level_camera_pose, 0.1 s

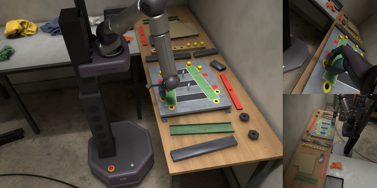R 71 898 900, 0 100 0, -11 0 99, 17, tips 16 31 124, 24 63 125, 6 64 125, -10 43 56, -22 42 51. Base. Camera 1804, -4 70 72, 100 6 0
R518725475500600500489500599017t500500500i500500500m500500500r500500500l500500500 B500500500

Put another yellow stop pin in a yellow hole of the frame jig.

R518726475500600500489500599002t501516495i499492497m499492497l501499500
